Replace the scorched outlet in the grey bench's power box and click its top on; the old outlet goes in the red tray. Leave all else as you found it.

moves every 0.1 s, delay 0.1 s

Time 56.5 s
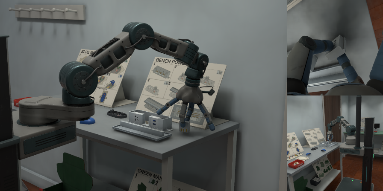C513 R545617669485599507458500409017t500482658i616500644m500518658r383500643e496528631

R494458504500489496500e485485496
R489465508499479492500
R485475510499472490500
R483484511499469489500
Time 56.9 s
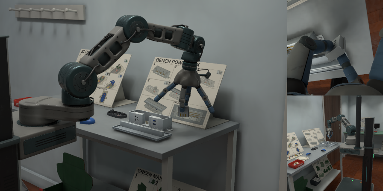C513 R542602671492600504479502402017t500482658i616500645m500518658r384500645e487521629

R483491511499468488500
R483494511499467488500
R483496511499467488500
R483497511498467489500
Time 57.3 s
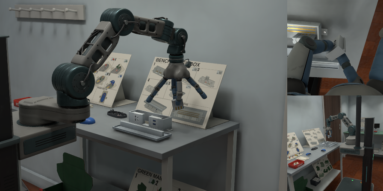C513 R535598675507600503526501403017t500482658i616500645m500518658r384500645e475515629

R483498511498467490500
R483499511497466491500e480495494
R483499511496466493500
R483499511495467495500
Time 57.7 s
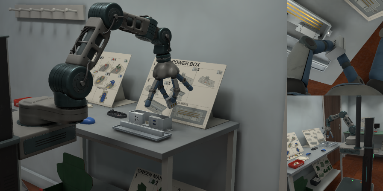C513 R529597680519598506563493423017t500482658i616500645m500518658r384500645e468513627

R484500512494467497500
R484500512492467498500
R484500511491467499500
R483501512490467500500
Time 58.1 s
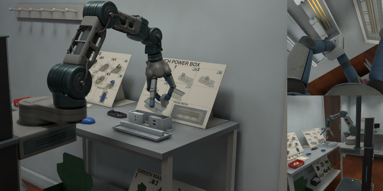C513 R521597685521598507593482468017t500482658i616500645m500518658r384500645e464511629

R484501512489467501500
R485500512487468502500
R485501512486469502500
R484503512486469503500
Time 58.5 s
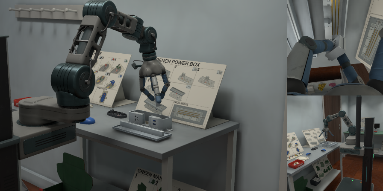C513 R515598690517598499597483517017t500482658i616500645m500518658r384500645e463511636

R484505512486469503500
R484508512486469502500
R485512511487471502500e496509525
R488516508489477502500e497509522
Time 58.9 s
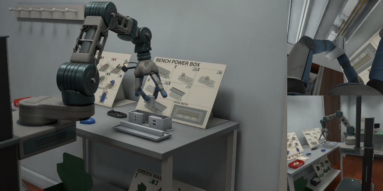C513 R509600694516598489582493556017t500482658i616500645m500518658r384500645e463512644

R493518505493485501500e499507517
R497518503e500505508
R499513500
R500506499
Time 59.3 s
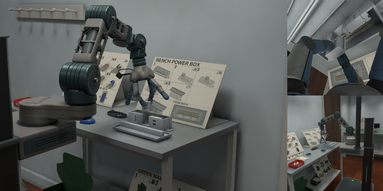C513 R505607696518597482567501574017t500482658i616500645m500518658r384500645e462516652

R500502500500500500500
hold
hold
R500500500
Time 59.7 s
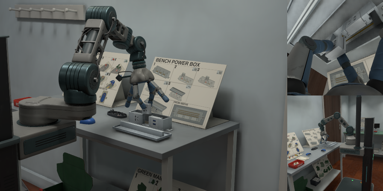C513 R505608696518597482567501574017t500482658i616500645m500518658r384500645e462516652

R500501500501499499500
R500503500
R500505500
R499504501
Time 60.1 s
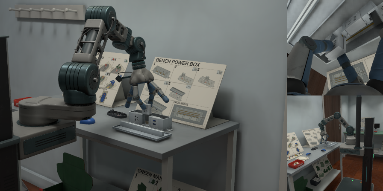C513 R505610696519597483566500575017t500482658i616500645m500518658r384500645e462516651

R498502501
R500501500503500503500
R502502498505500505500
R504503497505500505500
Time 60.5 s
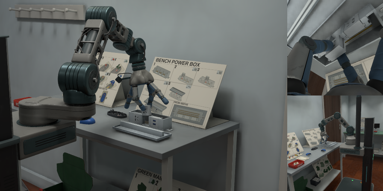C513 R505611696516598486566500575017t500482658i616500645m500518658r384500645e463516649

R502504498504500504500
hold
hold
R500500500
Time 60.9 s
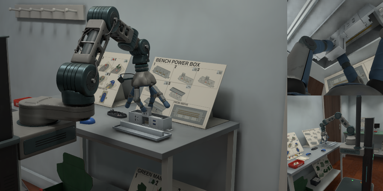C513 R506612696513599490566499575017t500482658i616500645m500518658r384500645e465516647

hold
hold
R501505499502500502500
R501510499503500504500
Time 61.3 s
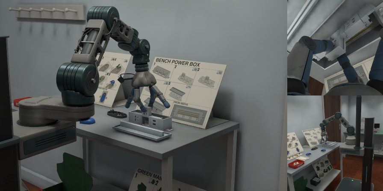C513 R506612696512599490566499575017t500482658i616500645m500518658r384500645e465516647

R502513498504500505500
R501514499505500506500
R501514499506500506500
R501512499506500506500
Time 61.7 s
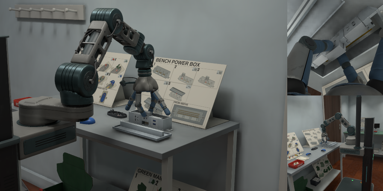C513 R506618695504600497566500575017t500482658i616500645m500518658r384500645e469518645

R500508499
R500505500t500502499
R500503500t500501500m500499500
R500502500t500499500m500501500
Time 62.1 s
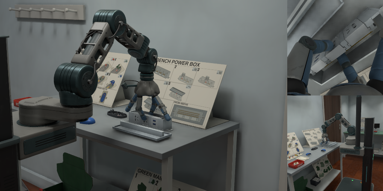C513 R506621695501600500566499575017t500482658i616500645m500518658r384500645e471519644

Rt500497500m500503500
Rt500495500m500505500
Rt500493499i504500497m500507499r496500497
Rt500496500i506500495r494500495
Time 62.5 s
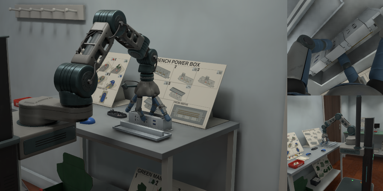C513 R506621695501600500566499575024t500478658i616500645m500521658r384500645e471519644

Rt500498500i506500495m500503500r494500495
R500495500i504500496m500501500r496500496
R500485500i503500497
R500476500
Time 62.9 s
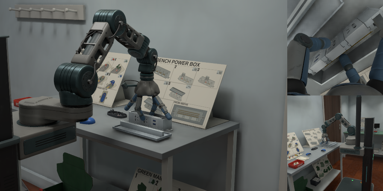C513 R506620695501600500566500575032t500475658i622500640m500525658r377500639e471519644

R499472499r499500499e494494490
R496474493
R491481481
R486490470
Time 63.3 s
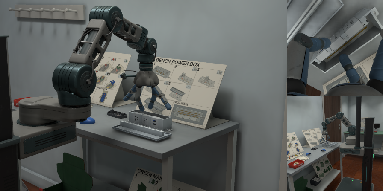C513 R505609693501600500566499575031t500475658i624500639m500525658r376500638e468516639

R481498461
R479502457500501501500
R479504456
R482504462
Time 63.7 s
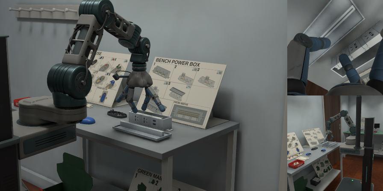C513 R496609674501600501567499574031t500475658i624500639m500525658r376500638e459508623

R485503470
R491502482
R496500492
hold
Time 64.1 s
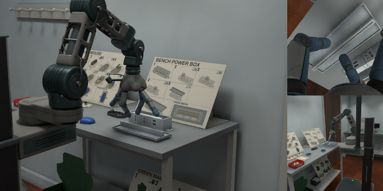C513 R492609666500600501567499574031t500475658i624500639m500525658r376500638e455505617

R500500500
hold
R502501501t500501500m500499500
R507505503t500508497i499500501m500487495r502500502
R513511505t500502499i500500499m500498499r499500500
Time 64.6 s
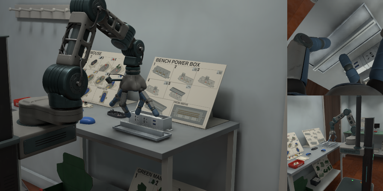C513 R492610666500600500567500574031t500475658i624500639m500525658r376500638e455506617

R518518506t500511495i498500501m500483492r503500503
R519522507500501500500t500499501i501500499m500502501r499500499
R514523505t500506497i498500502m500490495r501500501
R507522502t500494503i502500499m500509504r498500498e510511509
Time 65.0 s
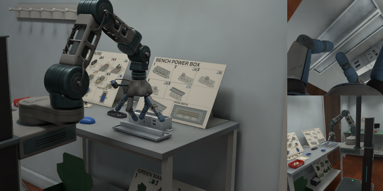C513 R499618668499600500567500574013t500482655i623500639m500515654r377500640e463510624

R502517500e505508505
R500511500t500499503m500504505e503505503
R500507500m500500502e502502502
R500505500t500505500m500497501e501502501
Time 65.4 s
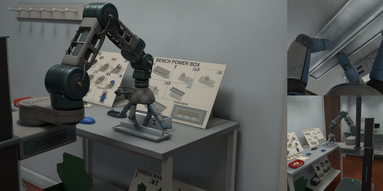C513 R500624669500600500568500574022t500479657i624500638m500520657r376500638e464513626

R499503500t500505500m500495500e501501501
R499502500t500505500m500495500e501501500
Rt500505500m500495500e500500501
Rt500500499m500495500
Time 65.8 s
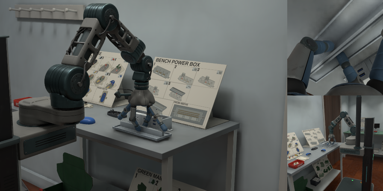C513 R500625669500600500568500574012t500485658i624500638m500516658r376500638e465513626

Rt500513492i498500502m500480488r502500502
Rt500526482i495500504m500462470r505500504
Rt500535472i493500506m500453452r507500506
Rt500534473i493500506m500454454r507500506
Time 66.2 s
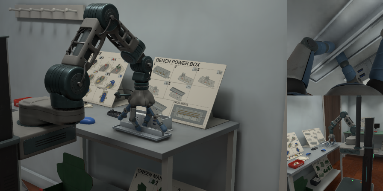C513 R500626669500600500568500574006t500487656i622500640m500512657r378500640e465513627

Rt500534474
R500494500
R500485500
R500475500i493500506r508500506
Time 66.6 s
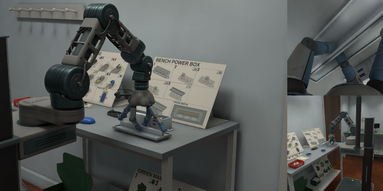C513 R500624669500600500568500574005t500487656i622500640m500512657r378500640e464512625

R500467501
R502466505
R504470513i492500506r507500505
R507479523
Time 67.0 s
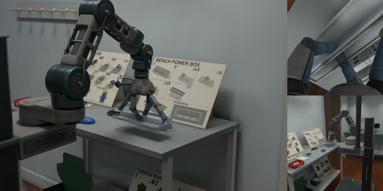C513 R501611670500600500568500574005t500487656i622500640m500512657r378500640e461508623

R509490533500499500500
R511498539t500533475i493500505e513513526
R512501541
R511502539
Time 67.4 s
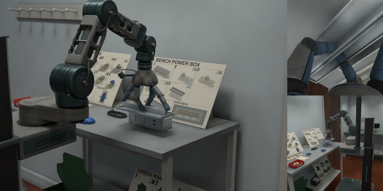C513 R504607682500600500567500574005t500487656i622500640m500512657r378500639e465511630

R511504538
R509506530
R505509518
R502509508
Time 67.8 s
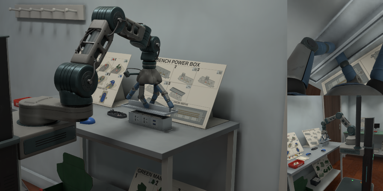C513 R509609697500600500567500574005t500487656i621500640m500512657r378500639e471517642

hold
hold
R500499499501500500500
hold
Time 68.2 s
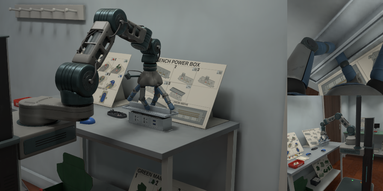C513 R509611699500600500567500574005t500487656i621500640m500512657r378500639e471518644

hold
R499502500501499499500
R499504500
R500505499
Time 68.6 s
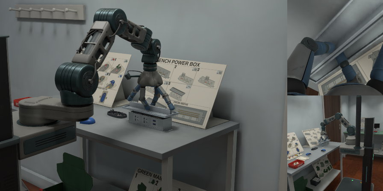C513 R509612699501600502566498575005t500487656i621500640m500512657r378500639e471518643

R500505500
R500506500
R500507500m500454453
R500508500
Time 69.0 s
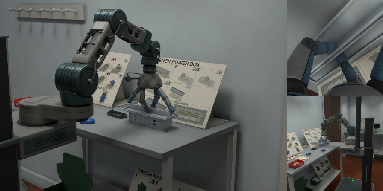C513 R509614699501600502566498575005t500487656i621500640m500512657r378500639e472519644

R500510500
R500514500
R500516500m500455455r507500505
R499517500
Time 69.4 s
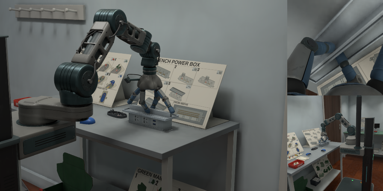C513 R509615699501600503566497575005t500487656i622500640m500512656r377500639e472519644

hold
R500517500t500533475i493500505r508500507
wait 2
R500510500r507500505
R500504500i492500506
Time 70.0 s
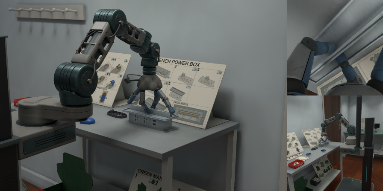C513 R509615699502600503566497575005t500488655i622500639m500512656r377500639e472519644

R500501500
R499498500i492500506r508500507
hold
hold
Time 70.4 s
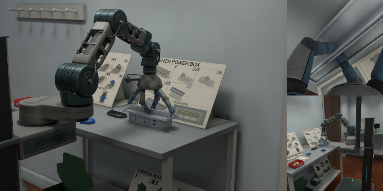C513 R509615699501600502566498575005t500488655i621500640m500512656r378500639e472518644

R500500501t500526483i495500504m500462469r504500503
Rt500509495i498500502m500485492r501500501
Rt500499500i499500500m500501500r500500499
R500499500i499500500r501500500
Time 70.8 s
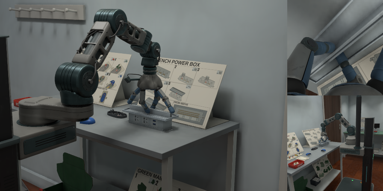C513 R509614699501600502566498575007t500487656i621500639m500513657r377500639e472518644

R499491500t500498499m500502499r501500500
R499482500t500497499i501500499m500503499
R497472498501500498500t500486500i504500498m500514499r499500500
R493468496502500497500t500491501i504500498m500509500r497500498e485487482
